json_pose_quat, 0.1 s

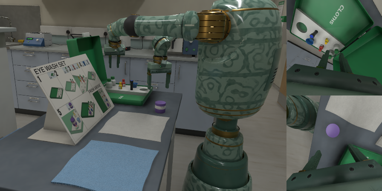R 334 80 938, 2 -2 -100, 61 79 0, 87. L 650 39 999, 21 -21 -96, 69 72 -1, 32. Base. Camera -215 1111 1249, 50 -81 -30, -85 -53 3
{"right": {"position": [0.334, 0.080, 0.938], "rotation": [0.014, 0.321, 0.947, -0.006], "gripper": 0.087}, "left": {"position": [0.650, 0.039, 0.999], "rotation": [0.136, 0.368, 0.918, -0.057], "gripper": 0.032}, "base": [0.000, 0.000, 0.000]}

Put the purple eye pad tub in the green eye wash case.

{"right": {"position": [0.307, 0.104, 0.933], "rotation": [0.001, 0.341, 0.940, -0.002]}}
